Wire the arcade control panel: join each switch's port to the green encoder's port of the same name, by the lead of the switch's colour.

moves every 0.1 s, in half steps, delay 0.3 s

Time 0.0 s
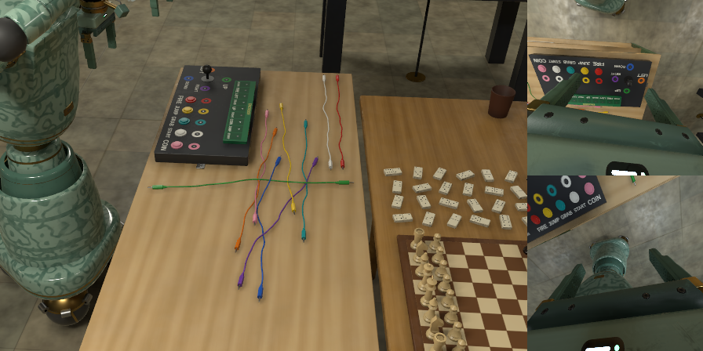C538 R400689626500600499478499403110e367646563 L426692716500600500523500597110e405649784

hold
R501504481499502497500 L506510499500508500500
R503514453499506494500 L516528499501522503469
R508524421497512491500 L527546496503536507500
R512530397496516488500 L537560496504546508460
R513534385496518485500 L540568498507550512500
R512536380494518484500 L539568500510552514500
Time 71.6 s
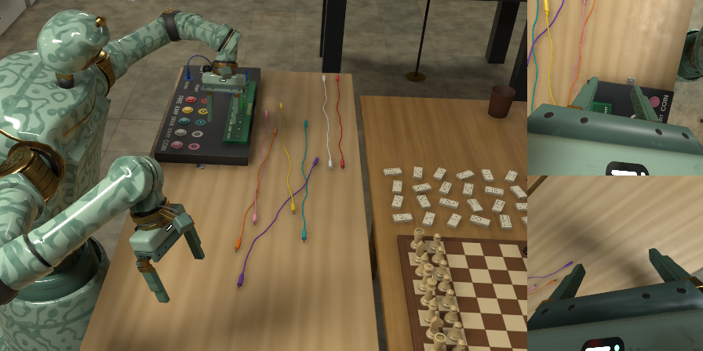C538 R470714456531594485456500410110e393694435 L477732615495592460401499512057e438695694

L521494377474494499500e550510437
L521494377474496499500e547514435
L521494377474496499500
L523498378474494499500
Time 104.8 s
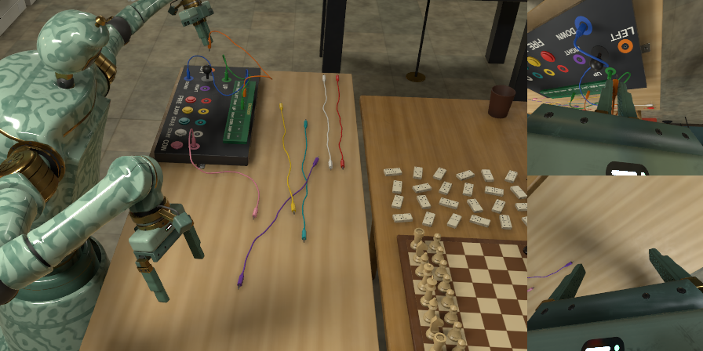C538 R469714456531594485456500410110e393694435 L457737746539588472558501582010e388710711

L499524502
hold
hold
hold
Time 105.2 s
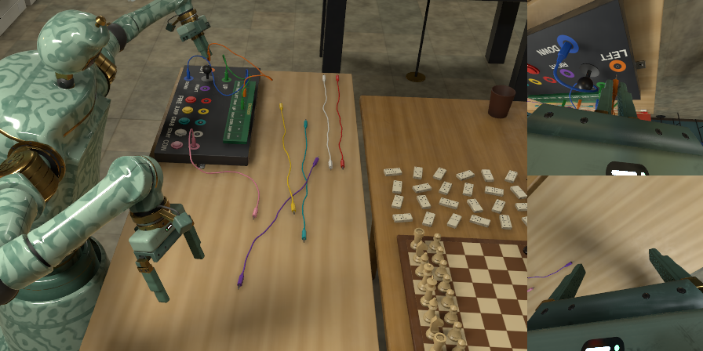C538 R470714456531594485456500410110e393694435 L456750749543586472555500584010e385714710

hold
L501506498
L502512497
L501512498
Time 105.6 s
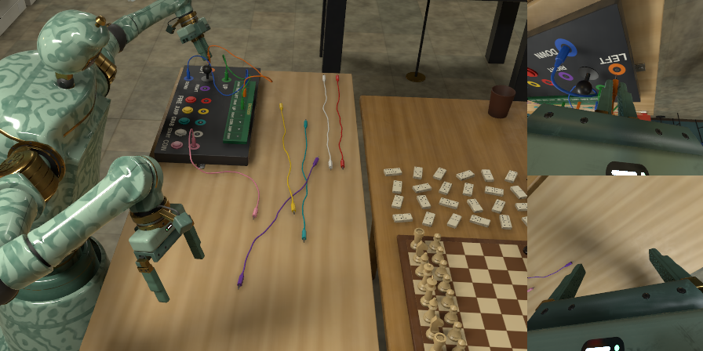C538 R470714456531594485456500410110e393694435 L456751749543586472555500584010e385714710

L500508500
L500508500
L500508500
L499508502
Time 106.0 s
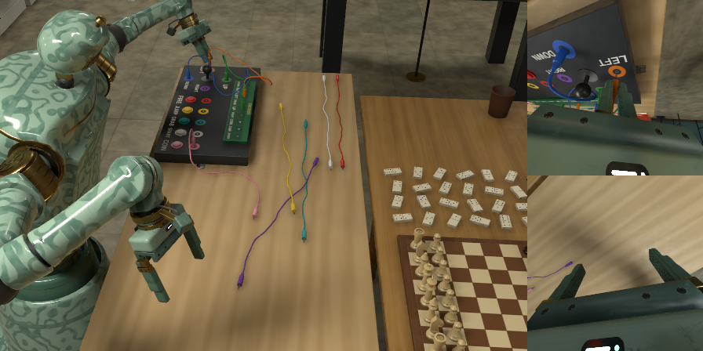C538 R470714456531594485456500410110e393694435 L456753748543586472555500584010e385715710

L497508501
hold
hold
hold
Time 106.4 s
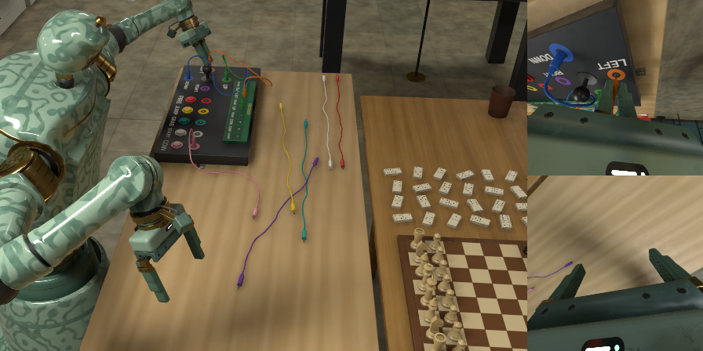C538 R470714456531594485456500410110e393694435 L456755749543586472555500584010e385715710

L500510500
L500518500
L500520500
L500522500e496494499
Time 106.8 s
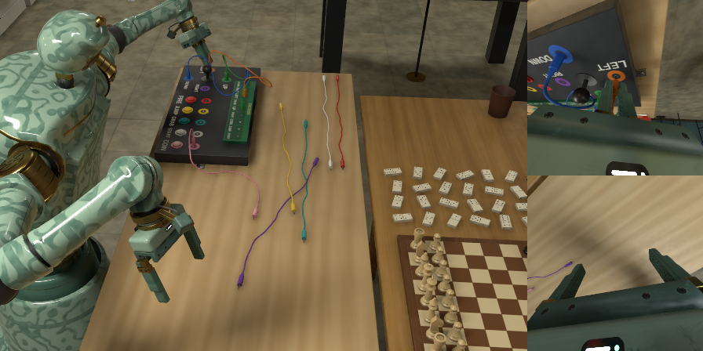C538 R469714456531594485456500410110e393694435 L456756748544585472555500584010e384715710

L499518502e497494501
L497516501
hold
hold
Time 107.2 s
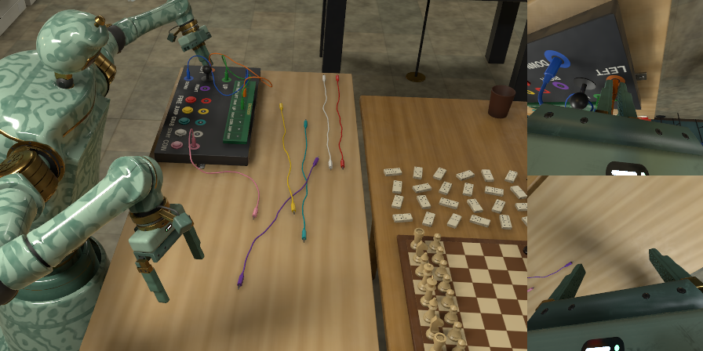C538 R469714456531594485456500410110e393693435 L456758748545585472555499584010e384714710

L499506502
L500498500
L500496500
hold
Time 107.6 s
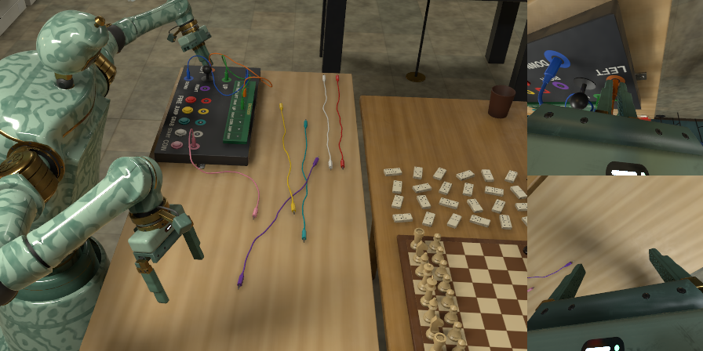C538 R469715456531594485456500410110e393694435 L456758748544585472555499584010e384714710

hold
hold
L498494499500500500510
hold
L497496501
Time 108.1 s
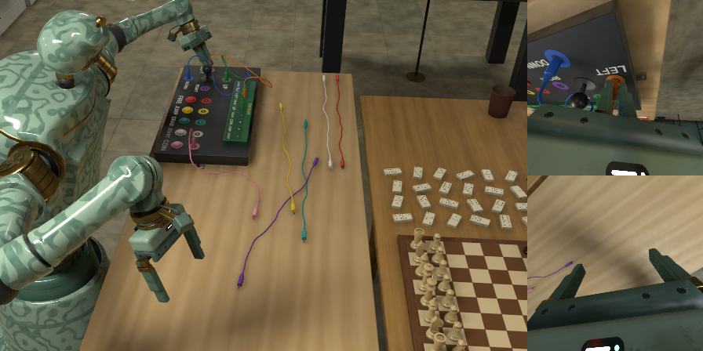C538 R470714456531594485456500410110e393694435 L456758748543586472555500584010e384714710

hold
L495490504
L485472507
L482452509502496501511
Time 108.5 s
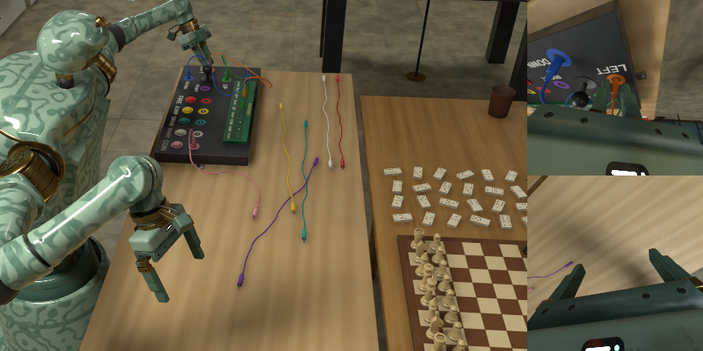C538 R469714456531594485456500410110e393694435 L456757748543586472555500584020e384714710

L484434506504488505500
L498420492503474509525
L516412472504458512500e486490500
L531426448504450515500e488494499
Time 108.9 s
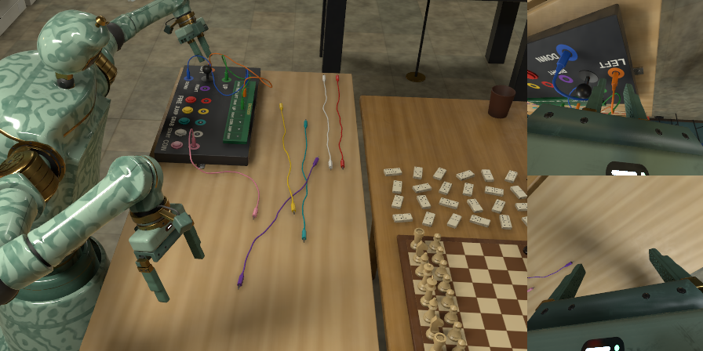C538 R469714456531594485456500410110e393694435 L453749750543586474553499585031e383713710

L540456421503448517500e488492499
L543482401500448517500e496484502
L543496394500448517500e512480503
L541502390498450518500e534476506
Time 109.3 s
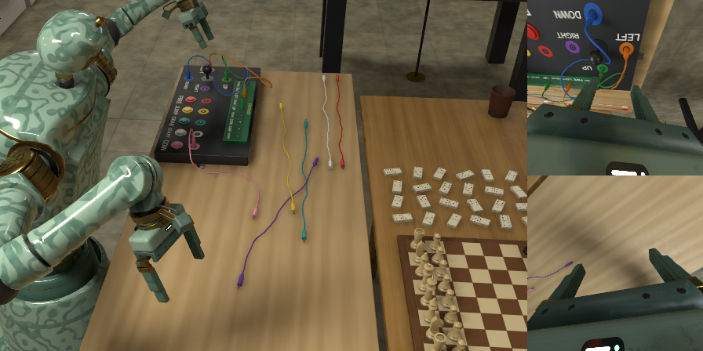C538 R469714456531594485456500410110e393693435 L459732739539592493518500598056e379710710

L540504389495450518500
L538502388494452520500
L537502385491454520500
L536502384488454521500
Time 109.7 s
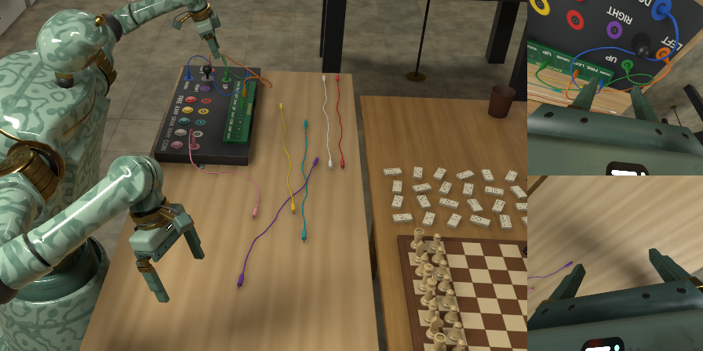C538 R469714456531594485456500410110e393693435 L467732719528596505484499599056e383707711

L533502384486456520500
L531500383485458519500
L531500381485458519500
L531498381482460519500e587472468
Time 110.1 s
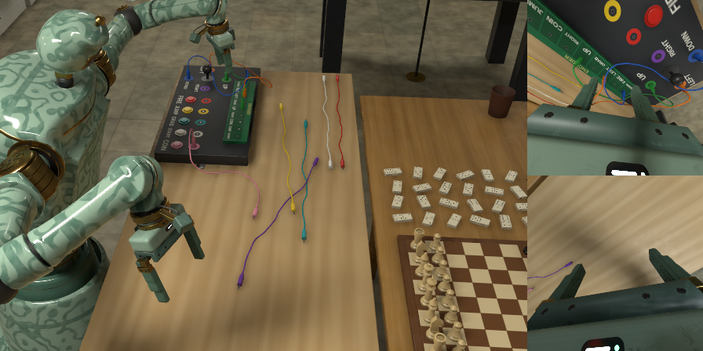C538 R470714456531594485456500410110e393693435 L475732694511599507451500587056e400699710

L529498379479462517500
L527496378477464516500
L527498378477466516500
L527498378475468515500
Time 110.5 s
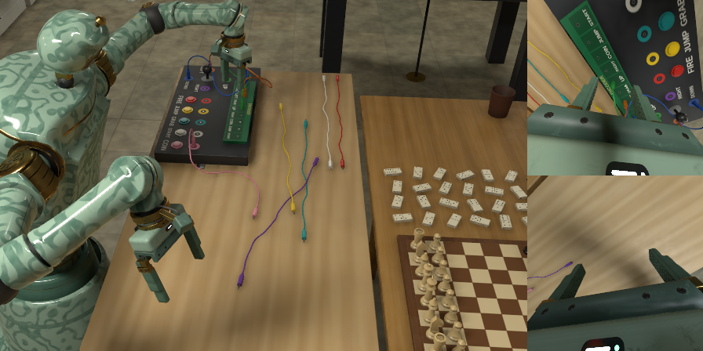C538 R470714456531594485456500410110e393693435 L482732667496600496427499568056e420694705

L527496375472470512500
L525496374470470511500
L525496374470472511500
L527494375469474510500
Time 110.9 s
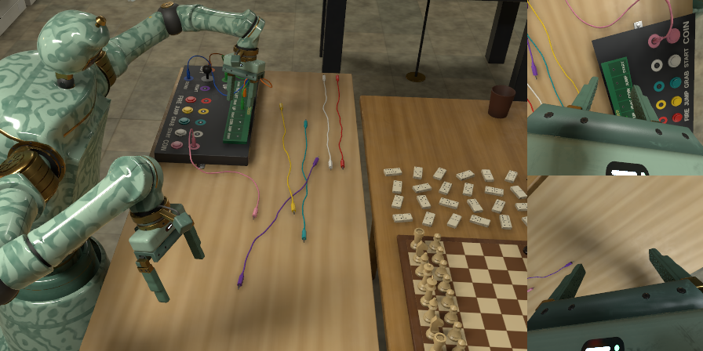C538 R470714456531594485456500410110e393694435 L488732640487597478412499548056e435690695

L525494374466474508500
L524494376465476505500
L524492376466478503500
L523500378465478505500
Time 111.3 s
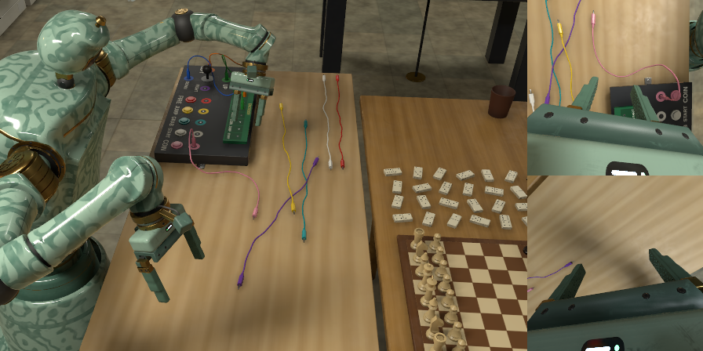C538 R470714456531594485456500410110e393694435 L494731609485586452404499527056e448693684

L521516381463480504500
L514542398461484500500
L507572422461484500500
L504592452466484501500
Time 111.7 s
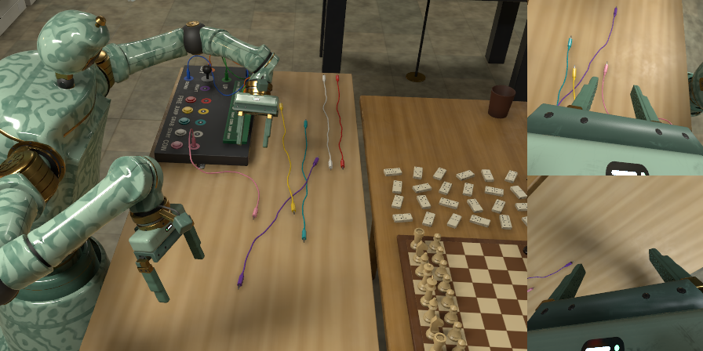C538 R470714456531594485456500410110e393694435 L498733582490571430401498512056e456700674

L507596478475482497500
L507586493485484497500
L504566501494490498500
L503540502
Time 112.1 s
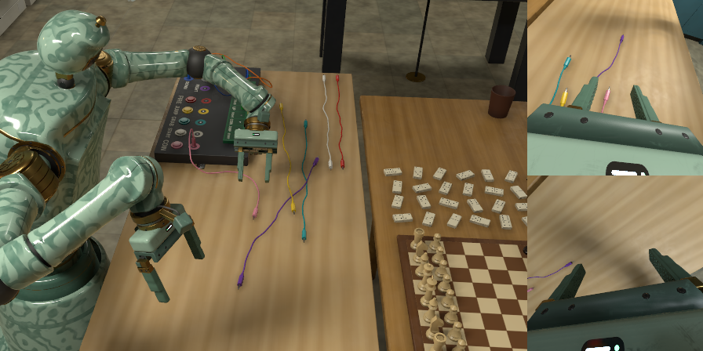C538 R470714456531594485456500410110e393694435 L499748569496554416400498503056e456714672

L502516501499498497500
hold
hold
hold
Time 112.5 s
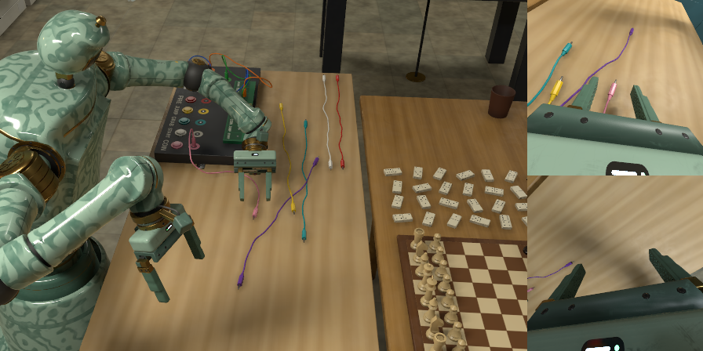C538 R470714456531594485456500410110e393694435 L500760569502550413400500497056e453725672

L502502501500500500469
L502506501
L501508498
L501510496
L502510497
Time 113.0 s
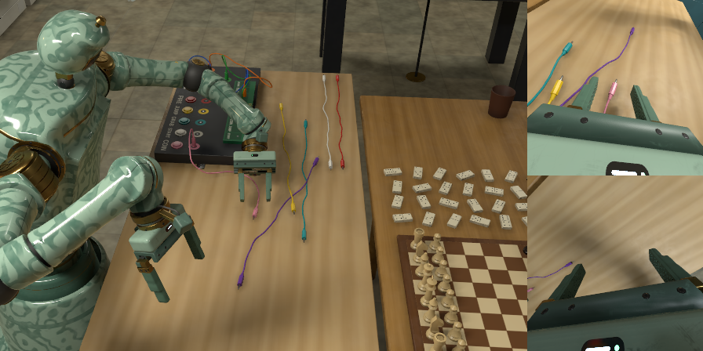C538 R470714456531594485456500410110e393694435 L500761569503550413400500497033e453726672

L501510498502500501500
L499508497
L497508493
L497510493
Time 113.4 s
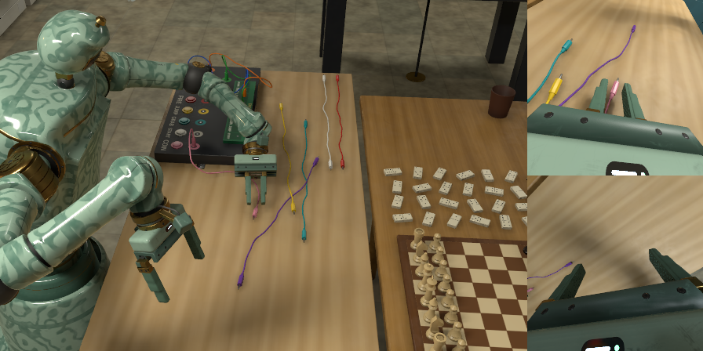C538 R470714456531594485456500410110e393694435 L500763568503550413400500497025e453727671

L498510496
L498508496
L498506496
L498506496
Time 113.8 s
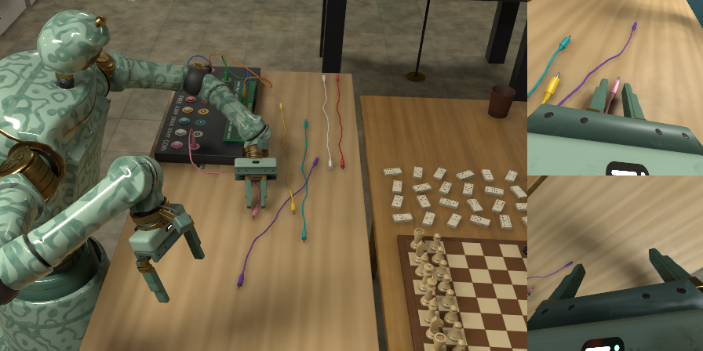C538 R470714456531594485456500410110e393694435 L500765567502550414400500497025e453728670

L498506496
L499508494
L499508494
L500498500
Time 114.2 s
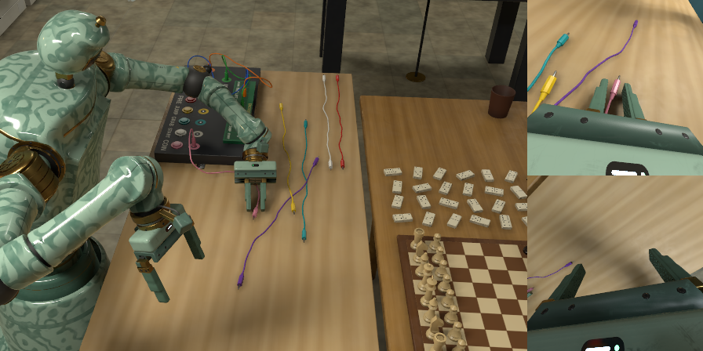C538 R470714456531594485456500410110e393694435 L500767566502550414400500497025e453729669

hold
hold
L497498501
hold
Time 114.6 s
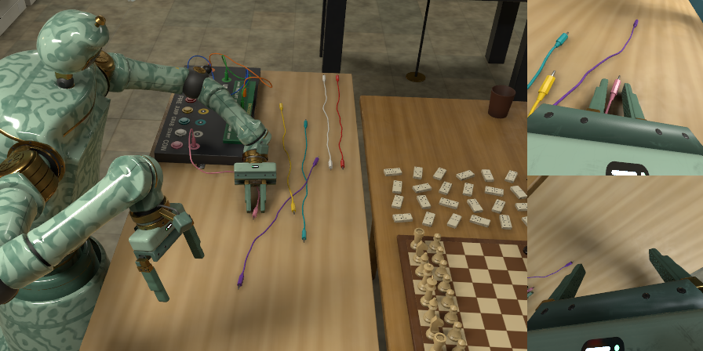C538 R470714456531594485456500410110e393694435 L500768566502550414400499497025e453729669

hold
L499500502500500500474
hold
hold
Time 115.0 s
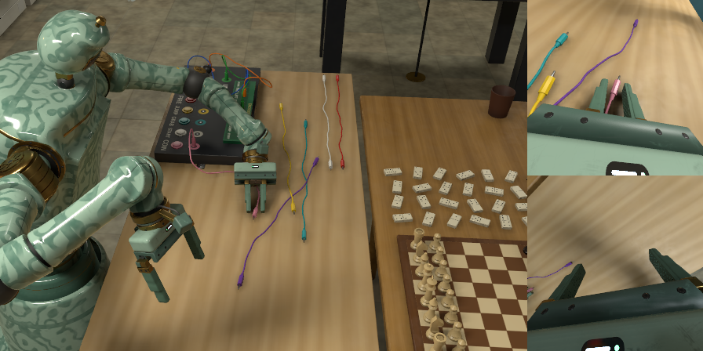C538 R470714456531594485456500410110e393694435 L500768566502550414400500497025e453729669

hold
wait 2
L497472501
L496442502504504498500
L494418508516520499500
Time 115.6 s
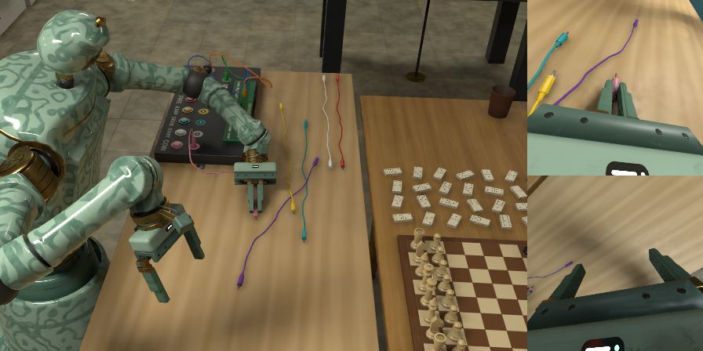C538 R470714456531594485456500410110e393694435 L500768566502550414400500497010e453729669

L490408515527534499500
L488406518534540497500
L487408523537544492500
L486412534537546489500
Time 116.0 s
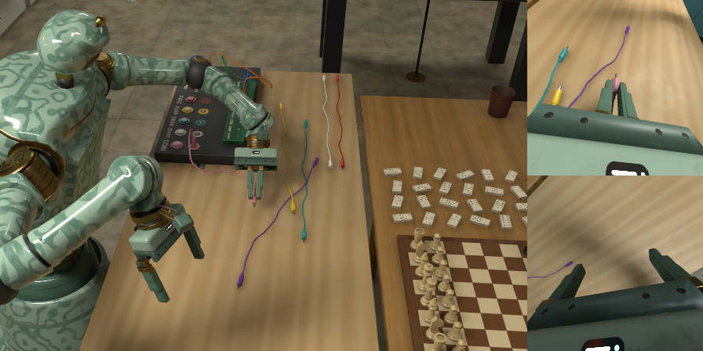C538 R469714456531594485456500410110e393694435 L499755567495557418400500507010e456722670

L486420549536546486500
L483436568536546483500
L481454584534546482500
L482474597532546478500
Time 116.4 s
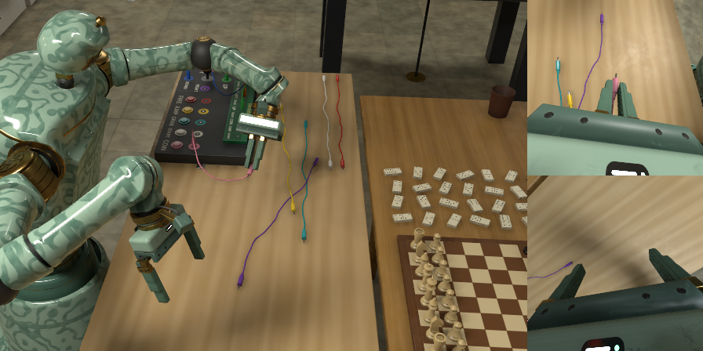C538 R470714456531594485456500410110e393694435 L497735574476577441408501539010e462702662

L482490604531548475500
L483498607528548473500
L484502605526546472500
L485502604523546470500
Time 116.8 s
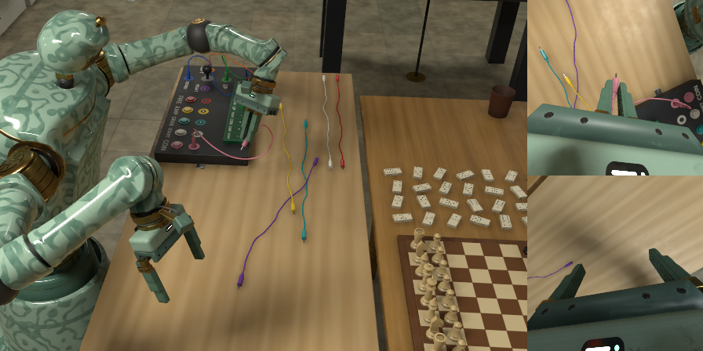C538 R470714456531594485456500410110e393694435 L493727596476594474430501571010e460687665

L488500603520546467500
L489500601516546465500
L490500600515546464500
L489500597510546464500
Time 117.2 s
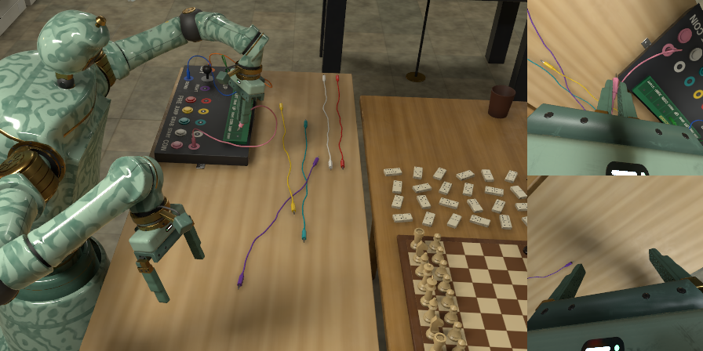C538 R470714456531594485456500410110e393694435 L490728618494600496458501591010e451686678

L488500596508544464500
L489502594503544463500
L490508590500544464500
L490530578498542464500
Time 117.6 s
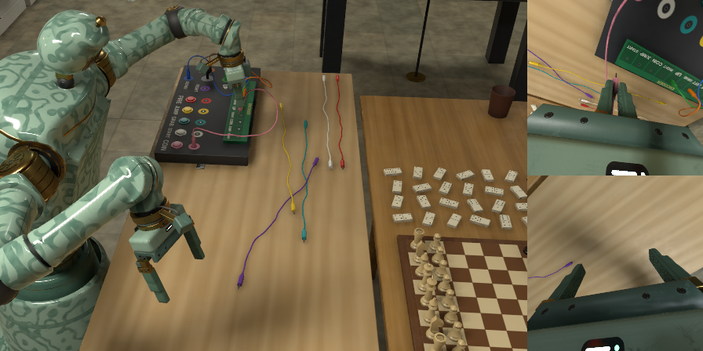C538 R470714456531594485456500410110e393694435 L488728639522598501492501600010e435694696

L493548563497540466500
L496556541498530474500
L498558521497516486500
L497556508
